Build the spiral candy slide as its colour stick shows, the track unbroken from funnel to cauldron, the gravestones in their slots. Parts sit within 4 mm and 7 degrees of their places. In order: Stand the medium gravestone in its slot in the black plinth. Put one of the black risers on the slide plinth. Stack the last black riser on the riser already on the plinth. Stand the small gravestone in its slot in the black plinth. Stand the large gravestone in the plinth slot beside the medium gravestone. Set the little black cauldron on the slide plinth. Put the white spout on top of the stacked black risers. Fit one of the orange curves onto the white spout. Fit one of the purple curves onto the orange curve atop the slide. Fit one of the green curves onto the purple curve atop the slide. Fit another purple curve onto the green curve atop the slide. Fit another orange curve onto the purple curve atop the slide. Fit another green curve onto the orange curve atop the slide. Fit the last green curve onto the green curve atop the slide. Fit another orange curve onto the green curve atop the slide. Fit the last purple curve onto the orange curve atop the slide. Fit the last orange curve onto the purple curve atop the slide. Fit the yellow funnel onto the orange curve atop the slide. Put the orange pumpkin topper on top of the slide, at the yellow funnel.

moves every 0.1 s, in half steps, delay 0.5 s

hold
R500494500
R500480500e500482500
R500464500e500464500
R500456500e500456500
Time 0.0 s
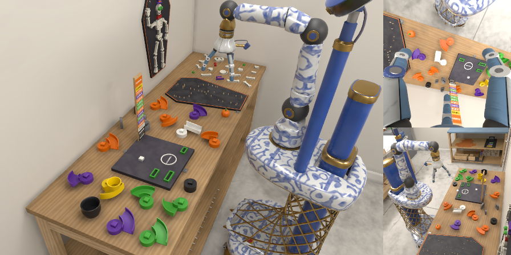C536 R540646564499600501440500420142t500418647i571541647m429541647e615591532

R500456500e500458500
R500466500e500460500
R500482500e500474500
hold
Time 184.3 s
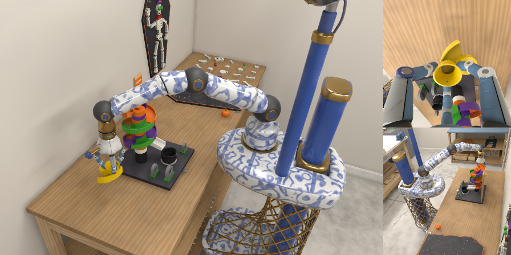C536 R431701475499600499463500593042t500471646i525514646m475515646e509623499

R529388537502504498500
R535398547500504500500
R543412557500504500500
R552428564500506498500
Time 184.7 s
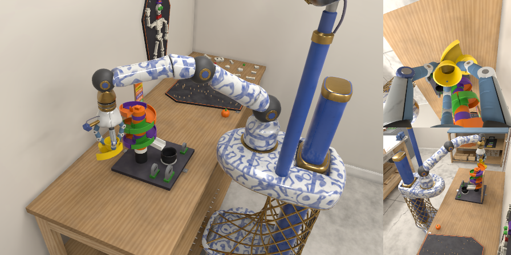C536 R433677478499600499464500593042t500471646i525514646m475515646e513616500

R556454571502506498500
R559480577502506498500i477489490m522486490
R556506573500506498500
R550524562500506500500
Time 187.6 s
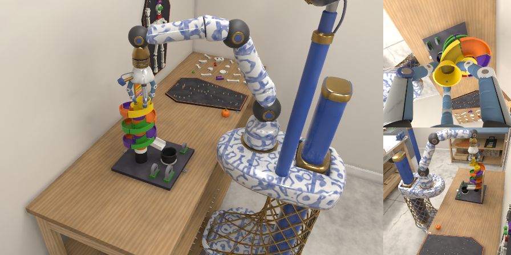C536 R459656511500600501472499596042t500471646i525514646m474515646e541589515

Rt500499500i501500500m499500500
Rt500499500i501501500m499501500
Rt500498500i501501500m499501500
Rt500498500i502501500m498501500
Rt500491500i508505500m493504500
R500498500t500486500i513507500m489507500
R500486500t500487500i512507500m489507500
R502474500
R505460503
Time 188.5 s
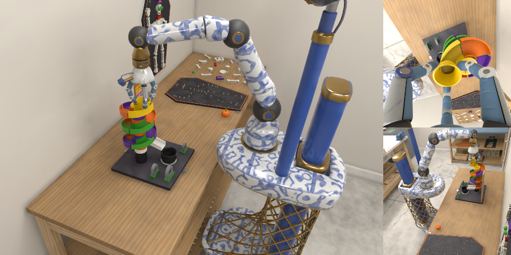C536 R459656511500600501472499596048t500468646i527516646m471516646e541589515

R510452510t500498500i502501500
R526462530
R543478549
R561500566
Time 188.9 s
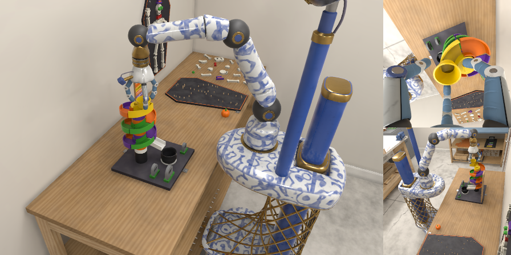C536 R459653511500600501472499596076t500454646i540523646m460523647e541589515

R571520579500500502500
R576534584
R576542584500498502500
R574548584
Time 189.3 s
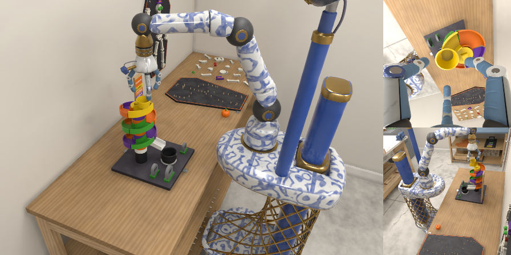C536 R465646517499600501472499596079t500452646i541524646m459524646e547586516

R574550582500500502500
R574552580
R574554580500500500500
R572558581500500500500
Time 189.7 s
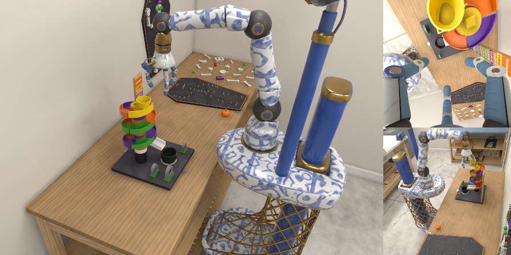C536 R481652535497600501471498596079t500452646i541524646m459524646e563581518

R571558579500500502500
R571558579
R571560577502498502500
R569562577502498502500
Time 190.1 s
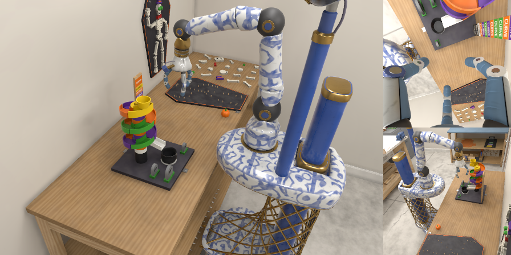C536 R498664553496600500471498596080t500452646i541524646m459524646e571580519

R569562577500500502500
R567564579500500502500
R567564577
R569564577502500502500
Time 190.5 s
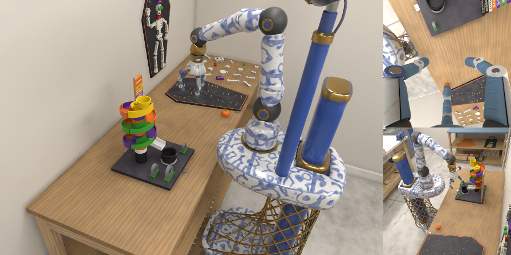C536 R514678571494600500470498595080t500452646i541524646m459524646e572580522

R567564575
R567566575502500502500
R565566576
R565568576500498502500
